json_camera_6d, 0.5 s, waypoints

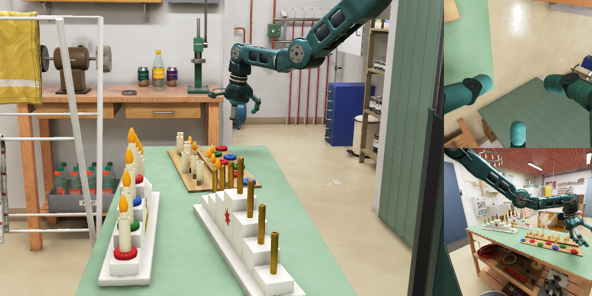R 72 -130 1830, 14 55 83, 42 -79 45, 64, tips 0 -40 152, 35 20 152, -35 20 152. Base. Camera 479, 1 -97 -25
{"arm": {"position": [0.072, -0.130, 1.830], "rotation": [-0.896, -0.283, 0.342, 0.421, -0.788, 0.450], "gripper": 0.064, "thumb": [0.000, -0.040, 0.152], "index": [0.035, 0.020, 0.152], "middle": [-0.035, 0.020, 0.152]}, "base": [0.000, 0.000, 0.000]}

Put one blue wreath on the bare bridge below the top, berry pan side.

{"arm": {"position": [0.068, -0.082, 1.785], "rotation": [-0.530, -0.496, 0.688, 0.824, -0.494, 0.278], "gripper": 0.064, "thumb": [0.000, -0.041, 0.152], "index": [0.035, 0.020, 0.152], "middle": [-0.035, 0.020, 0.152]}, "base": [0.000, 0.000, 0.000]}
